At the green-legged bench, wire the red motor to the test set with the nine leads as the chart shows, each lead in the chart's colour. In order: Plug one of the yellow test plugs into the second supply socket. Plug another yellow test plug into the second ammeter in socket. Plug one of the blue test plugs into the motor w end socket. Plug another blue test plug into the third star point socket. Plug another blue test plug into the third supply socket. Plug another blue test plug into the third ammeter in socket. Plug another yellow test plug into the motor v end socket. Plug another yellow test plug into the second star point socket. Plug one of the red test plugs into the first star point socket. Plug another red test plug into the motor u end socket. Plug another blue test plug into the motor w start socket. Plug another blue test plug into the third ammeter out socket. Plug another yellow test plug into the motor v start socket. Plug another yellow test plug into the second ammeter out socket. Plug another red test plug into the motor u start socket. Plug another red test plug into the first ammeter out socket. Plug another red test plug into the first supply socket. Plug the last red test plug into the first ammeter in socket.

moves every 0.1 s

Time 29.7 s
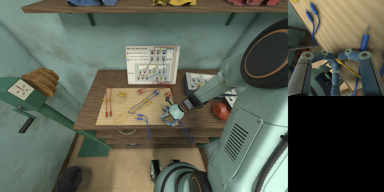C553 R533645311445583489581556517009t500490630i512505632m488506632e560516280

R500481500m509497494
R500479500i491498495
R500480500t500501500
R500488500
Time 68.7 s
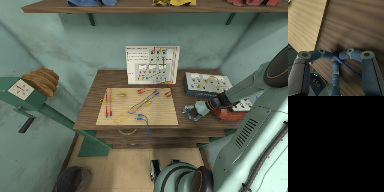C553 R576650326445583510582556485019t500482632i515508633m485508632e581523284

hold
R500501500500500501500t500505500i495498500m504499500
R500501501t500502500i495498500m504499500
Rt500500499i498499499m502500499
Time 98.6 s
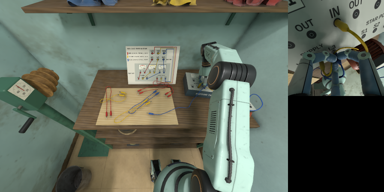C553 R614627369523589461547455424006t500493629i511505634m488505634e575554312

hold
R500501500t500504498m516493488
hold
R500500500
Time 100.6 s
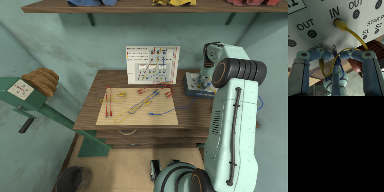C553 R614626368518593469549464421022t500481632i517509632m484509632e576549309

R503497497512500506500
R502498497512500506500
R501499498508500505500
hold
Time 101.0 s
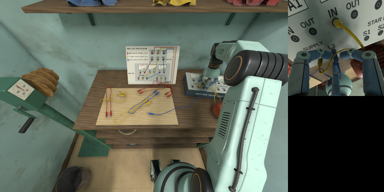C553 R614626368511598482551479417022t500481632i517509632m484509632e577539302

hold
Rm499501500
hold
Ri499500501m500500501
Rt500505500i496498500m504498500
Rm504498500
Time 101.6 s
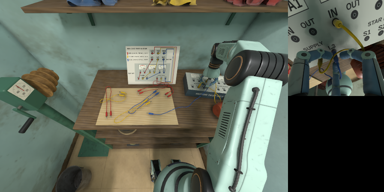C553 R614626368511598482551479417022t500481632i516509633m484509633e577539302

Ri495497500m505498500
Rt500504500i496498500m504498500
Ri496498500m504497500
Rt500504501m500500499
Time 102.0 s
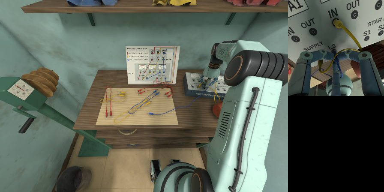C553 R614626368511598482551479417011t500486632i511506633m488507633e577539302

Rt500502499i495497497m505497497
Rt500508494i488493490m513492490
Rt500512491i482490484m520488484
Rt500513491i482490484m521488482
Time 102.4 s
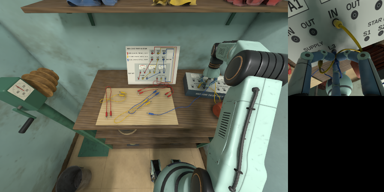C553 R614626368511598482551479417007t500489631i509505632m489507633e577539302

R501501499501500500500t500511493i484491486m518489485
R501503498t500512492i482490484m520489483
R501505498
R501508498
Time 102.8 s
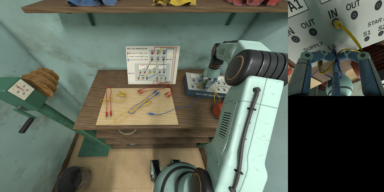C553 R615626368511598483551480417007t500489630i509505632m489507633e577538301

R501510498t500512493
R501512498i482490485
R501514498
R501516498
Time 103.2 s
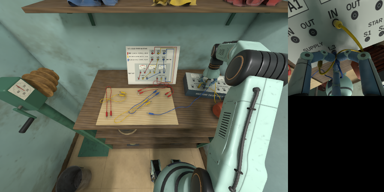C553 R615627368511598484551480416007t500489629i509505631m490507632e578539302

R501500501500500500500
hold
hold
hold
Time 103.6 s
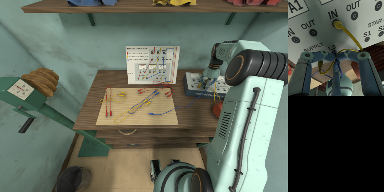C553 R615626368511598484551480416007t500489630i510505632m490507632e577538301

hold
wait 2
R501503499
R501506499
R501508499
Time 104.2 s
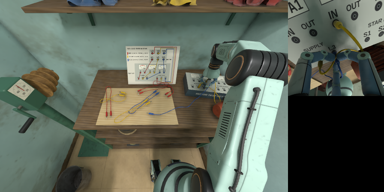C553 R615626368511598484551480416007t500489629i510505632m490507632e577538301

R501509500
R500510500
R500510500
R500509499
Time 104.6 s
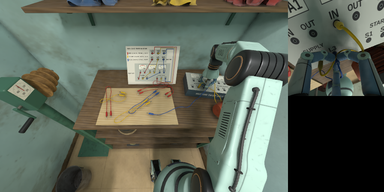C553 R614628369511598484551480416007t500489629i510505632m490508632e577539302

R500508498
R501510498
hold
R502511498
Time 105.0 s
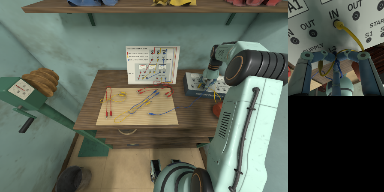C553 R615628369512598484551481416007t500489629i510505631m490508632e577539302

hold
hold
R501511499
R501512499
hold
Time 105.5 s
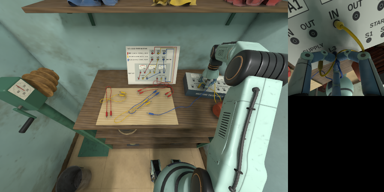C553 R615628369512598484551481416007t500489629i510505631m490508632e577539302

hold
Rt500509495i484491487m517488486
Rt500503499i492496494m509493493
Rt500496503i502501500m499499499
R501509499t500493504i505504502m495501501
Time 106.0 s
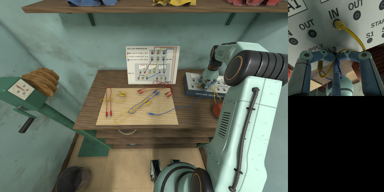C553 R615629368511598484551480416008t500488629i510505630m489507631e577539302

R500500502t500493505i506504503m495502502
R499487505501500501500t500495503i505504502m495502502
R500475506502500502500t500499500i504503501
R504469502503500502500i501501500m499500500
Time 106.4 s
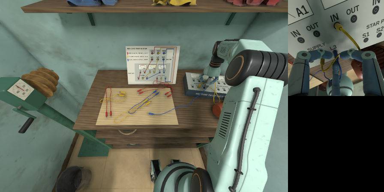C553 R615622370510598486552483416022t500481633i517510633m483509633e577539301

R502475478504500503500i499499500m501500500
R495483453t500501500
R489487440500500500500m502500500
R483491441498500499500
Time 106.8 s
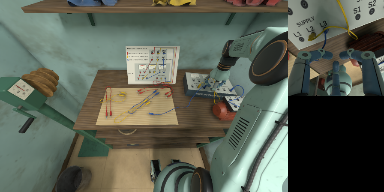C553 R612615353508599489552486416020t500482632i515509633m484509633e573523287

R476494446496499499500
R469495452496497500500
R457501472500494505500
R445508492503490510500
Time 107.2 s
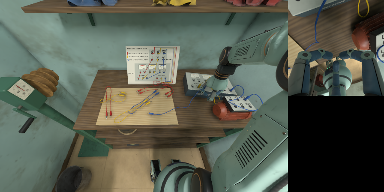C553 R595614334505599489558488420019t500483633i515509633m485509633e565511271

R442512505504488512500
R441514510505486512500
R440514508506485511500
R440514503506484510500
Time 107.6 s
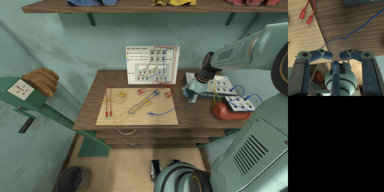C553 R572619336493600495573502432019t500483633i515509633m485509633e559509268

R441514496507484510500
R441514491507484511500
R442514485508484513500
R445515480509484515500
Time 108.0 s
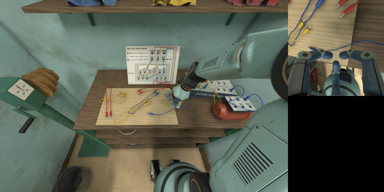C553 R546626333478597502585520452019t500483633i515509633m485509633e555508265

R446517477510485518500
R449520477511487519500
R457524481510490517500
R467526486508493514500
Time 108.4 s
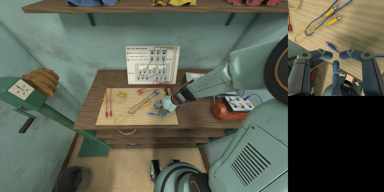C553 R522635322451587510583549475019t500483633i515509633m485509633e553508266

R479524492506496510500
R489520497504498506500
R495512500
R498505500
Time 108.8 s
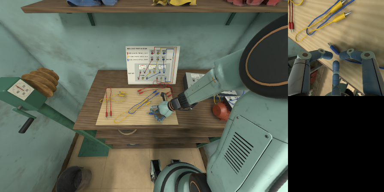C553 R518642321445582513580557480019t500483633i515509633m485509633e553512274

hold
hold
R499501500
R497501501
R495502501500500499500
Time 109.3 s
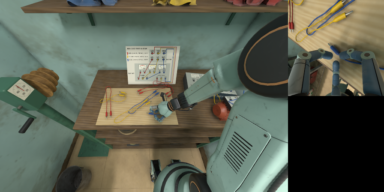C553 R517642321445582513580557480019t500483633i515509633m485509633e553512275

R494502501500501499500
R494502501
R495502502
R495502502500501499500
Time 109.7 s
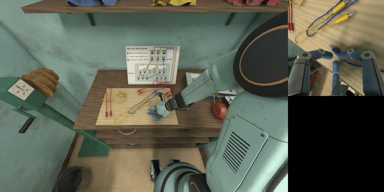C553 R515643322446583513580556480019t500483633i515509633m485509633e551513276

R495502501
R495501501500501499500
R496502501
R497504501
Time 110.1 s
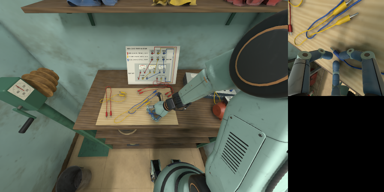C553 R513644322447584514581555478019t500483633i515509633m485509633e550513276

R498505501
R498505501
R498506500
R499506500
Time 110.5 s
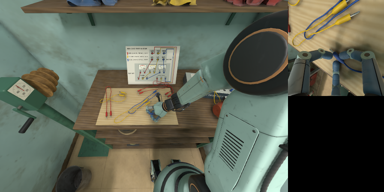C553 R512646323447584514581555478019t500483633i515509633m485509633e549515279

R500505500
R500500500
hold
Ri500501500m499502500
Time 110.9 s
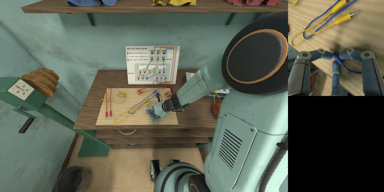C553 R512647322447584514581554478018t500483633i515508633m485508633e549515279

hold
hold
hold
R500501500
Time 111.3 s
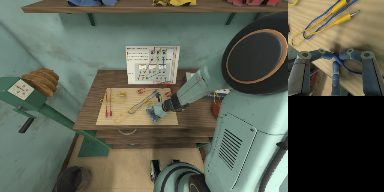C553 R512647323447584514581555478019t500483633i515508632m485508632e549515279

R500502500
hold
Rm499502501
hold
Rm499503502
Rt500505500i496499500m503500501
Rm504499501
R500501501500501500500t500505500i496498500
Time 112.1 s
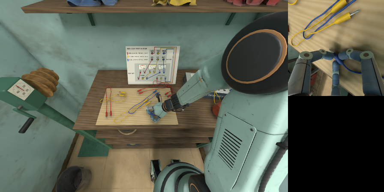C553 R512647322447584514581554478015t500485633i514507633m485507633e549515279

Rt500499500i496498500m505498500
Rt500500499i499500500m501500499
Rt500502498i496498497m504498497
Rt500503498m505498496
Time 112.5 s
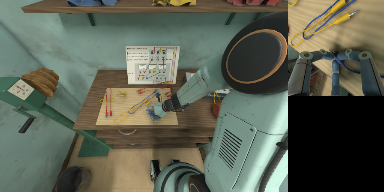C553 R512647323448584514581554478011t500487632i511506633m488506633e549515279

R499501500t500503499i496498497
R499500500i495498496
R500498500t500502500i494498496m506498496
R500494500t500502500i493497495m507497496
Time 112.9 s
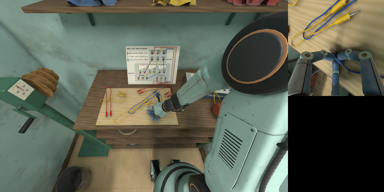C553 R512647323448584514581554478009t500489631i512506632m488506632e549515279

R500487500i492497494m508497495
R500481500t500502499
R500479500i491497494
R500480500
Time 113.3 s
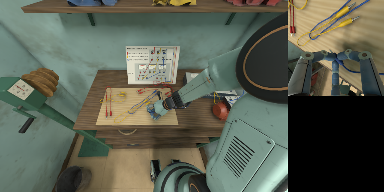C553 R512640323448584515581554478008t500490630i512505632m488506632e550511272

R500488500t500501500m509497495
hold
hold
Rm509498494
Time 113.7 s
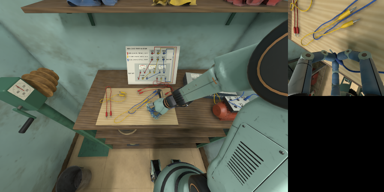C553 R512637322448584514581554478008t500490630i512505632m488505632e550509269

Ri490498493
R500499500
Rt500500501
hold
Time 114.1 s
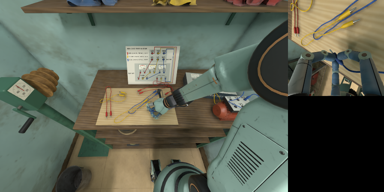C553 R512636323448584514581554478008t500490630i512505632m488505632e550509269

Ri490499493
hold
R500495500
R500487500
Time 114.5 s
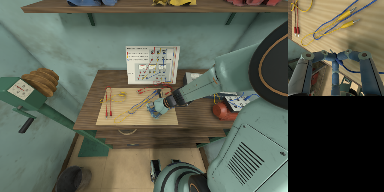C553 R512636322448584514581554477008t500490630i512505632m488505632e550509268

R502477499502499498500
R504467499503497495500t500499501
R511458498505495491500
R520452497508493487500i489498492m510498493
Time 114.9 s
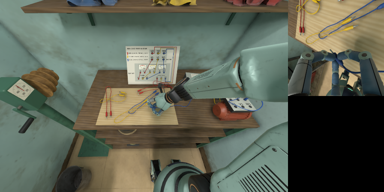C553 R514622322453587516585549483009t500489631i512506632m488505632e552504253

R532455495509490484500
R544465495508489483500t500500501m510499494
R552478497507488482500
R556488498506487482500
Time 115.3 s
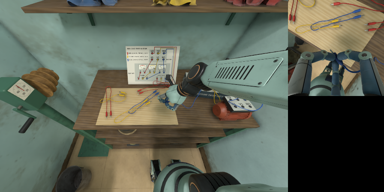C553 R530607321469593522595531501009t500489631i511506632m488505632e553501234

R558495501506486483500
R559499504505485484500
R559500508504484485500
R558501513503483486500
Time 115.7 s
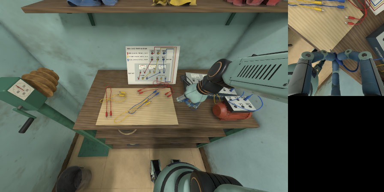C553 R558605322488596526596505527009t500489631i511506632m488506632e551501232

R556501517502483487500
R554501521502483489500
R555501525502482490500t500499501
R553501528502482491500
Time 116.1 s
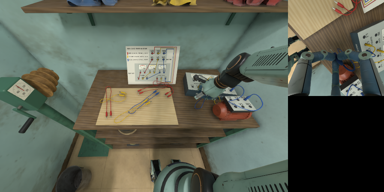C553 R583605331495596527585490551009t500489631i511506632m488506632e554502245

R551501531502482491500
R551502534503482492500
R548502534504482492500
R547502535505483492500
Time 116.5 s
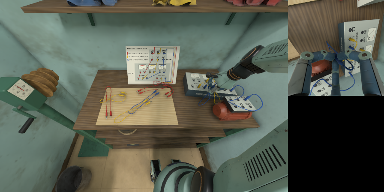C553 R604605345498595530567478571009t500488632i511506632m488506632e564507260

R548502537506483491500
R547503537507484491500
R546505538507485490500
R545507538508486490500
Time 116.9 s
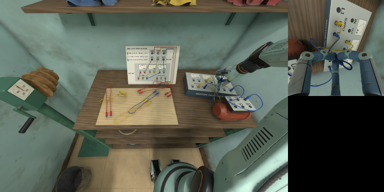C553 R625606362502592538544465583009t500488632i511506632m488506632e575514273

R544511538508487489500
R543516537508489489500
R537521532507491490500
R528526524506493491500
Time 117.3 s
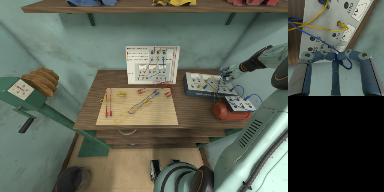C553 R641611376507588547526453584009t500488632i511506632m488506632e587526284

R517527516505495493500
R508523508503497496500
R503516503
R501507500501500499500
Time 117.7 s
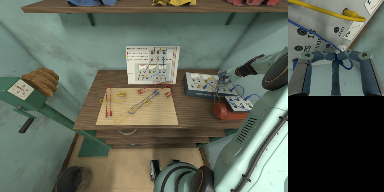C553 R648621382511584552516446583009t500488632i511506632m488506632e591531288

hold
hold
Rm510499494
R499502501
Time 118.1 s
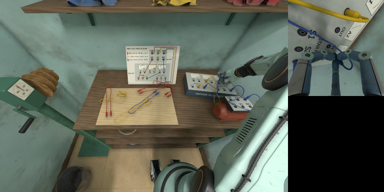C553 R648622382511584553515446583009t500488632i511506632m488506632e591531288

R499504500
R499505500
R498505500
R498506500
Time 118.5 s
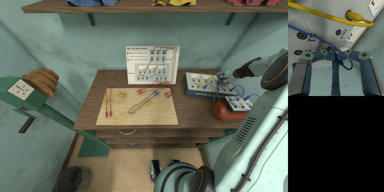C553 R647624382511584553515446583009t500488632i511506632m488506632e591532289

R499506500
R500505500
R500503500
R500500500m510499494
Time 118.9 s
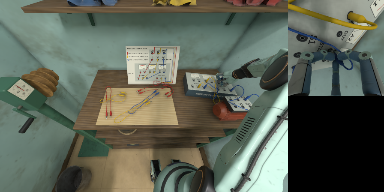C553 R647625382511584553515446583010t500488632i511506632m488506632e591532289

hold
hold
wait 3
R500499500
R500497500
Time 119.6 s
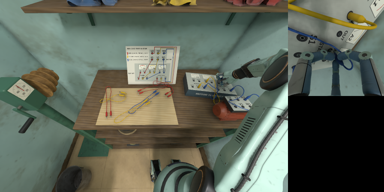C553 R647625382511584553515446583010t500488632i511506632m488506632e591532289

R501497500
R503499501
R503502501
R501504501
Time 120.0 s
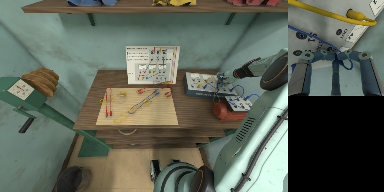C553 R648624382511584553515446583010t500488632i511506632m488506632e591533289

R500505500t500505497i492496495m509496495
hold
hold
Ri491496494
